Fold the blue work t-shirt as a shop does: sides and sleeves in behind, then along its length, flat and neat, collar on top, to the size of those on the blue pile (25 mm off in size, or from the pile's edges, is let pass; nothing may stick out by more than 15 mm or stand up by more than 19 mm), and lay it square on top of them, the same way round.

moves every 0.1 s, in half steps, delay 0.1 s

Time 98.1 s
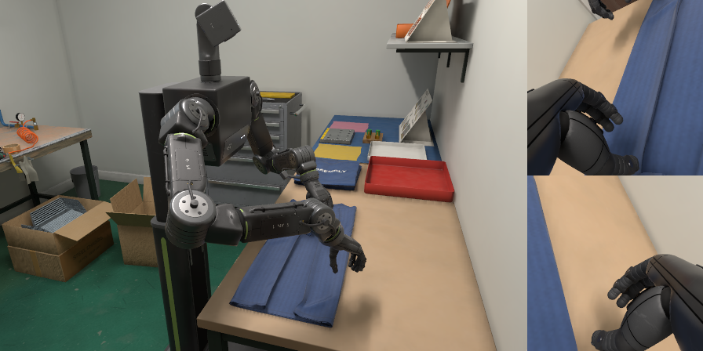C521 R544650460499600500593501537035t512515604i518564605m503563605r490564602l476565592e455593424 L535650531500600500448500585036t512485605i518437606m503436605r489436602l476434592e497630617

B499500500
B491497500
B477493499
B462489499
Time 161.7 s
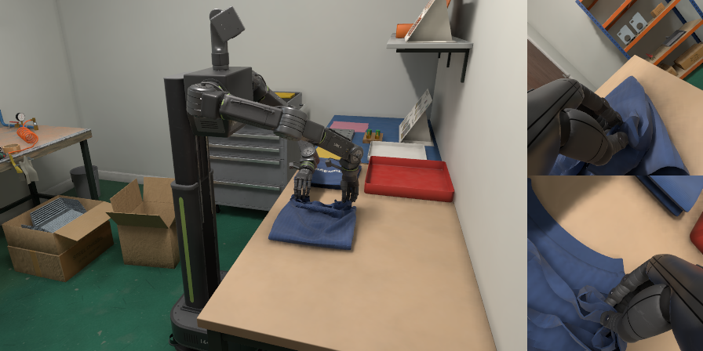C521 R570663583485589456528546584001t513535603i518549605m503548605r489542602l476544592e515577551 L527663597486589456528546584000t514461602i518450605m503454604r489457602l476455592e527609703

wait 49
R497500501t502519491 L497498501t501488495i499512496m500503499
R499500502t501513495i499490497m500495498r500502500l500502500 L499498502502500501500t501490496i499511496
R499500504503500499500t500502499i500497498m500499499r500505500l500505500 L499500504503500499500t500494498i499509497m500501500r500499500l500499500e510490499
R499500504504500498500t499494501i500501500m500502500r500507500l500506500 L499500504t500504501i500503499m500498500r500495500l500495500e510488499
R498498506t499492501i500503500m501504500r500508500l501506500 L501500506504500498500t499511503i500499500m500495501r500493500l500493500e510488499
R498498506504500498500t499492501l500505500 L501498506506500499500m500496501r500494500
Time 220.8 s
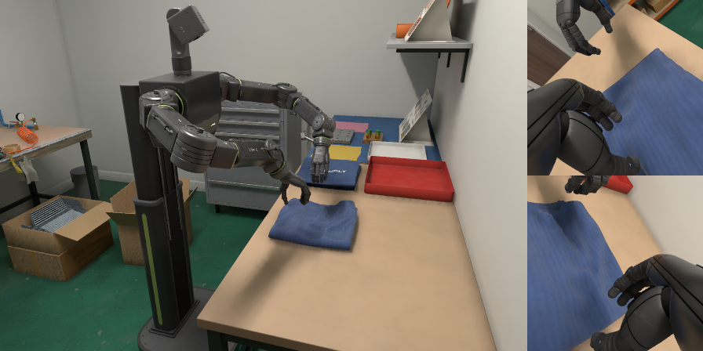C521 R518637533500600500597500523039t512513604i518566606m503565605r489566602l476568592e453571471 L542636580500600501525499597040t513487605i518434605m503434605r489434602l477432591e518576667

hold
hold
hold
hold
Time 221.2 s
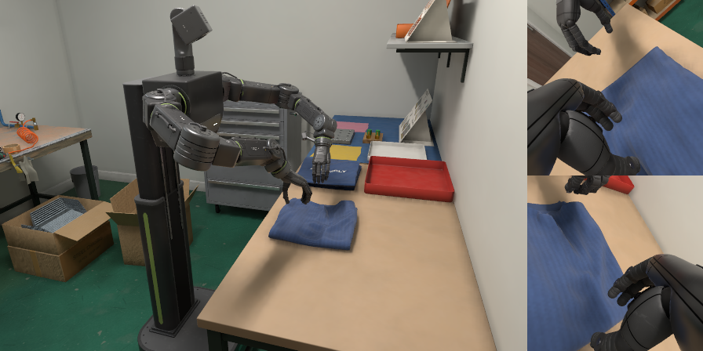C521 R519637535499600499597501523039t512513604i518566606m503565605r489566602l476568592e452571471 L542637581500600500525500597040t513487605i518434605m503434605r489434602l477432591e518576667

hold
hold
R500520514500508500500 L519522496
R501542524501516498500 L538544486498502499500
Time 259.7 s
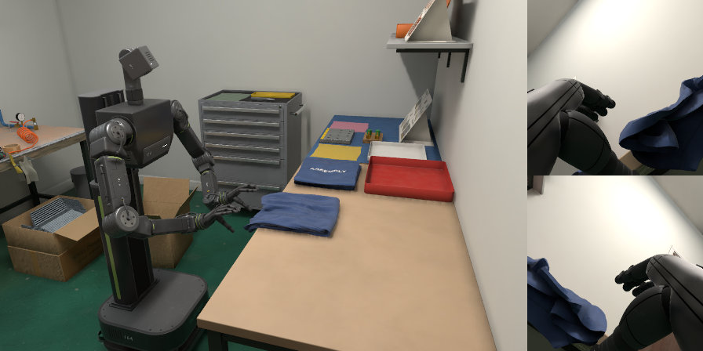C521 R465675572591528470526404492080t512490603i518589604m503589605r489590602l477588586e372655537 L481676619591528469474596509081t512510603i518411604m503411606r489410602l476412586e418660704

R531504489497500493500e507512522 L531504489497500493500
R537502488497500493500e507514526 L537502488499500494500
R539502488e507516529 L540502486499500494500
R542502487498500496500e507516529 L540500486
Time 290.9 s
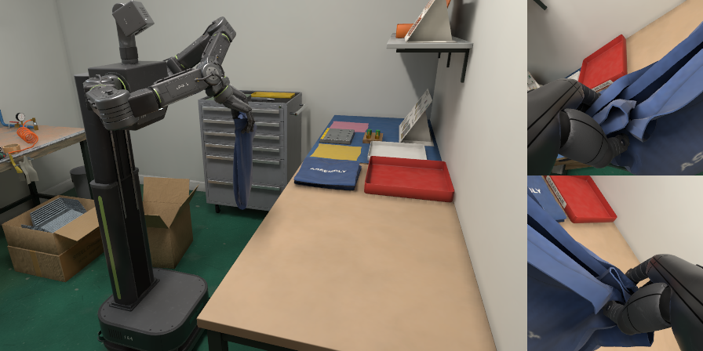C521 R476583560501600500599499513000t519546599i517570608m502540606r489555602l477557592e393555513 L469583609501600500401501487006t514463602i517442604m502446606r489448602l477447592e452510677

R464498493498474513500e482478491 L422498484498474513500i500508498e440444439
R462498492497476512500 L422498484497476512500e434446440
R461498491497476512500 L421498482497476512500t501484493e441456444
R459498492497478512500 L422498480497476512500m501510496r500501500e454472453
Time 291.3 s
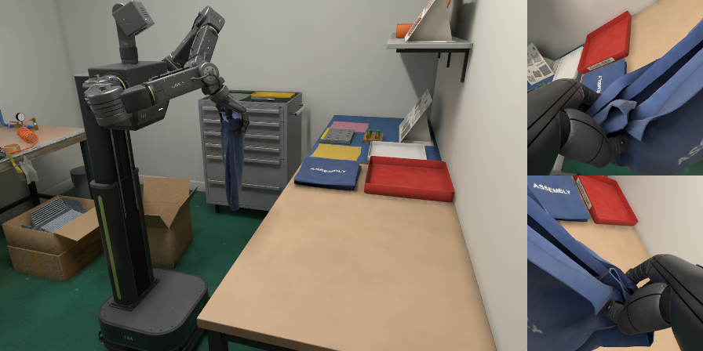C521 R470582558494600498596506528000t519546599i517570608m502539606r489555602l477557592e390551511 L456582606494600498404494473006t514464602i517443604m502447606r489448602l477447592e442500667

R459498492497478512500e481484492 L422498480497476512500e460482455
R461498494496478509500e479482491 L425498479495478511500l500501500e467488459
R461498494496478509500e478478493 L427498480496478509500e480498465
R459498492497480508500e477480492 L428498479496480509500e499512468
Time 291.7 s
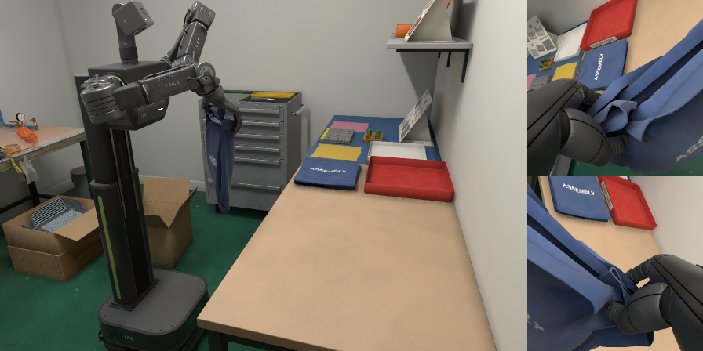C521 R464583556489599495591512539000t519546599i517570608m502539606r489555602l477557592e386549509 L444582602489599495409488461006t514464603i517443604m503446606r489449603l477448592e434495659

R461498494496482507500e478484493 L429500480497480508500e514524471
R461498494496482507500e478486493 L434500480497482508500e519528472
R463498495496482507500i500499499e480490494 L437500480496484507500e513524470
R464498496496484507500e480488494 L441498480496484507500
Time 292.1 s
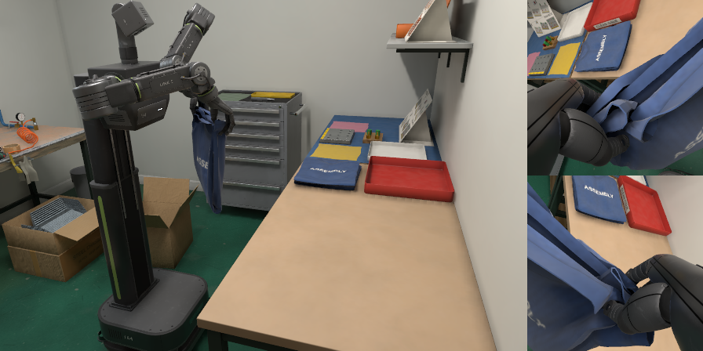C521 R457583554486599491586517549000t520546599i517570608m502539606r489555602l477557592e382547508 L432582598485599492414483451007t514464603i517443604m503446606r489449603l477448592e434498654

R466498497497486505500t496507496e482490495 L444498483497486505500t502483492
R474498500498490503500t496508496i500498500r500499500l500499500e489494498 L459498490498490503500
Rl500498500e496498499 L476498496499494502500m501511496
hold
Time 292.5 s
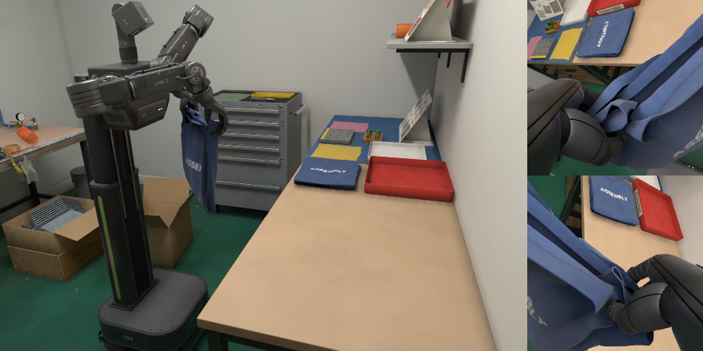C521 R452583553484598489581520555000t520547599i516570607m502539606r489555602l477557592e378545507 L424582594484598489419481445006t514464603i517443604m503446606r489449603l477448592e433499649

Ri501497500r500499500
hold
hold
R497496501500500500500
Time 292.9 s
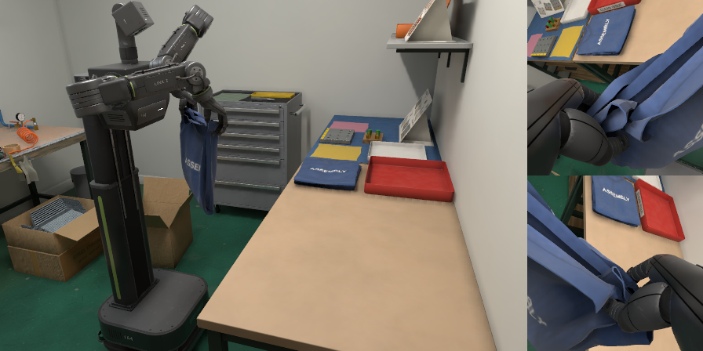C521 R452583553484598489581520555000t520547599i517570607m502539606r489554602l477555592e378545507 L424582594483598489419480445007t514464603i517443604m503447606r489449603l477448592e433499649

hold
hold
R499498504
hold
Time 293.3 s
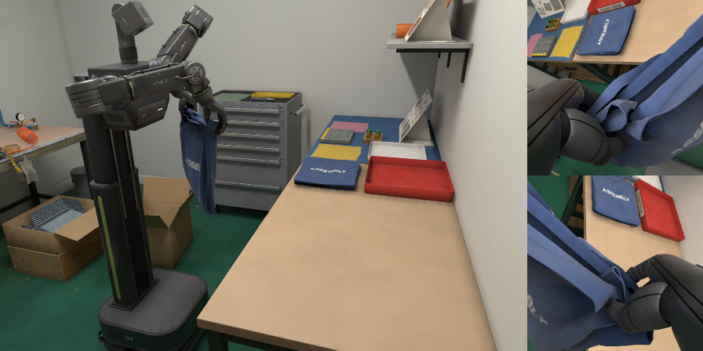C521 R452582553484598489581520555000t520547599i517570607m502539606r489554602l477555592e378545507 L424582594484598489419480445007t514464603i517443604m503447606r489449603l477448592e433499649

L497500505
hold
hold
L498498503
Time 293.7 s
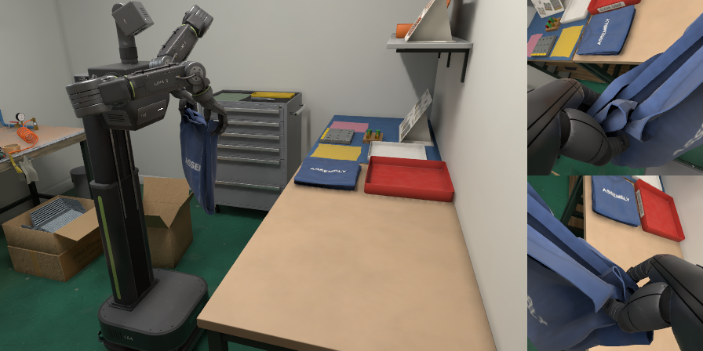C521 R452582553484598489581520555000t520547599i517570607m502539606r489554602l477555592e378545507 L424583594483598489419480445007t514464603i517443604m503447606r489449603l477448592e433499649

hold
hold
hold
hold
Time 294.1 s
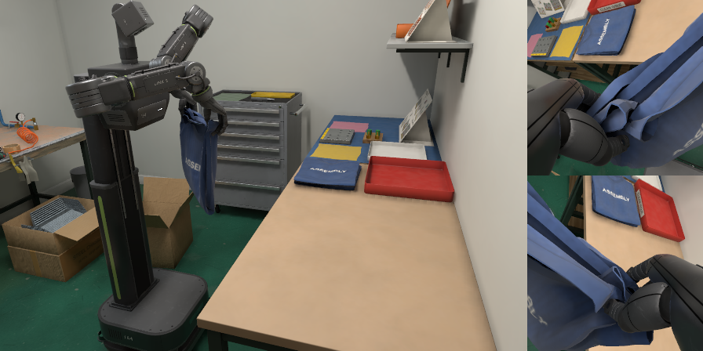C521 R452582553484598489581520555000t520547599i517570607m502539606r489554602l477555592e378545507 L424582594483598489419480445007t514464603i517443604m503447606r489449603l477448592e433499649

hold
hold
hold
hold
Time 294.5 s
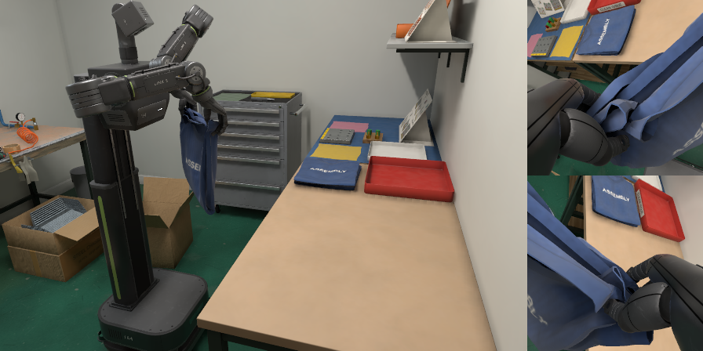C521 R452582553484598489581520555000t520547599i517570607m502539606r489554602l477555592e378545507 L424582594483598489419480445007t514464603i517443604m503447606r489449603l477448592e433499649

hold
hold
hold
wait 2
B501500501
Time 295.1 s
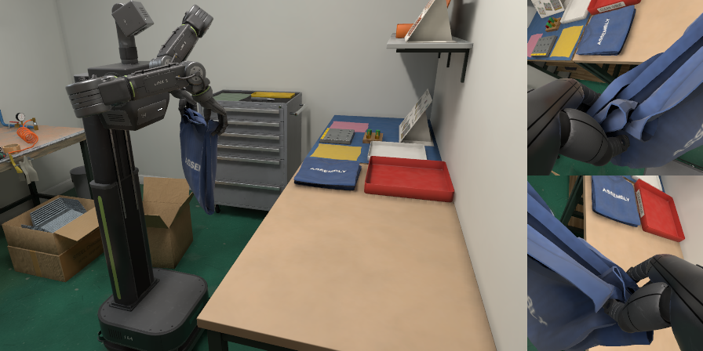C521 R452582553484598489581520555000t520547599i517570607m502539606r489554602l477555592e378545507 L424582594483598489419480445007t514464603i517443604m503447606r489449603l477448592e433499649

B505500505
B512501511
B520501519
B527502526
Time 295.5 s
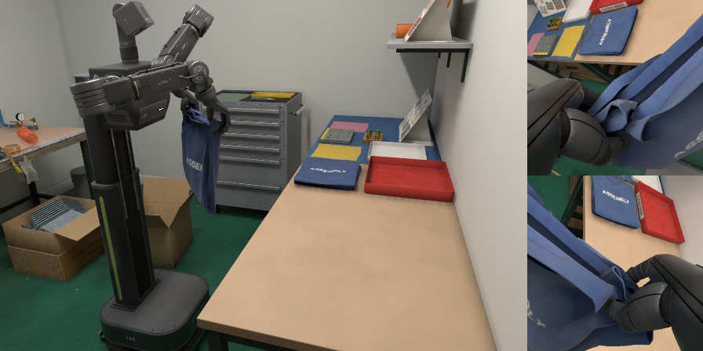C521 R456582555484598488580520557000t520547599i517570607m502539606r489554602l477555592e382545507 L427582595484598489420481443007t514464603i517443604m503447606r489449603l477448592e435499649

B533503532
B539503537
B545504543
B549504547
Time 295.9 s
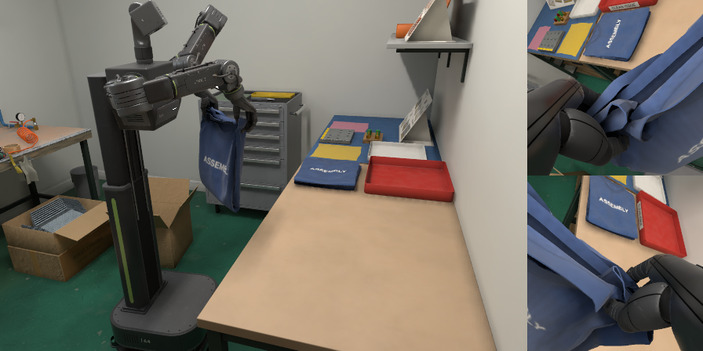C521 R479582561485598487574520565000t520548599i517570607m502539606r489554602l477555592e407545507 L446582599485598487426480436007t514464603i517443604m503446606r489449603l477448592e446499653

B553505551
B556505553
B558506555
B558506556
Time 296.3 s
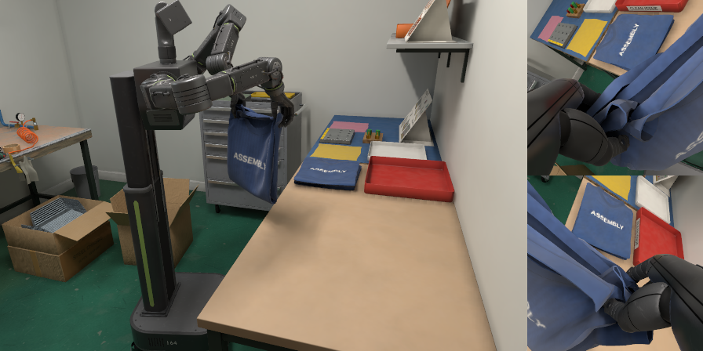C521 R510582576487598485563520575000t520548599i517570607m502539606r489554602l477555592e446545511 L472582608487598485437480425007t514464603i517443604m503446606r489449603l477448592e464499662

B558506557
B558506556
B556506554
B553505551
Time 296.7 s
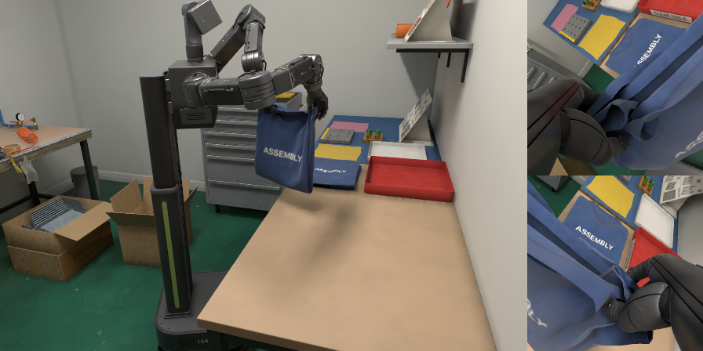C521 R542582598490598483550520584000t520548599i517570607m502539606r489554602l477555592e489545523 L499582623490598483450480416006t514464603i517443604m503446607r489449603l477448592e482499674

B550504548
B546504544
B540504539
B534503533
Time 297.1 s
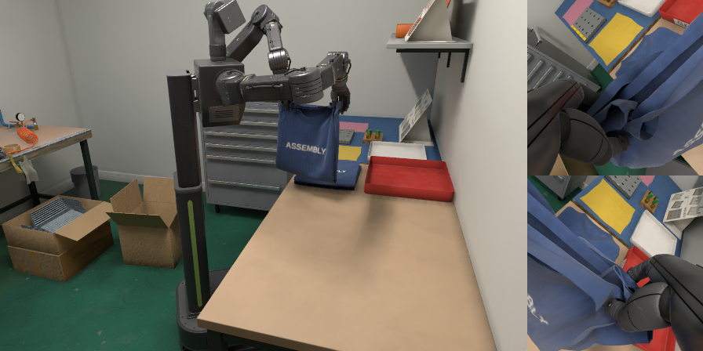C521 R566583619492598482538520590000t520548598i517570607m502538606r489554602l477555592e525545538 L520583638492598482462480410006t514464603i517443604m503446607r489449603l477448592e496499688

Rm502493496 B528502526
B521501520
B514501513
B506500506
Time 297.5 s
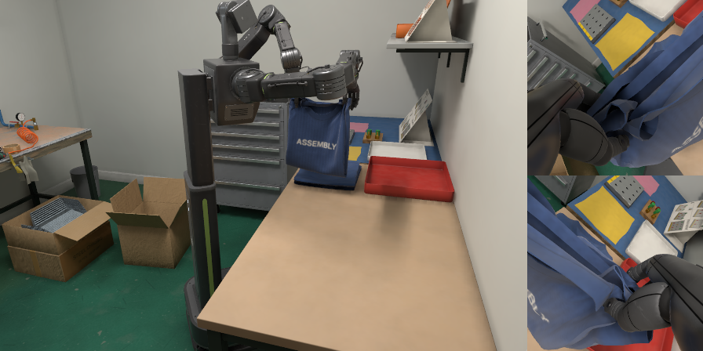C521 R577583632494598481532520593000t520549598i517570607m502538606r489554602l477555592e544545549 L530582648493598481468480407006t514464603i517443604m503446607r489449603l477448592e503499696

hold
hold
hold
hold
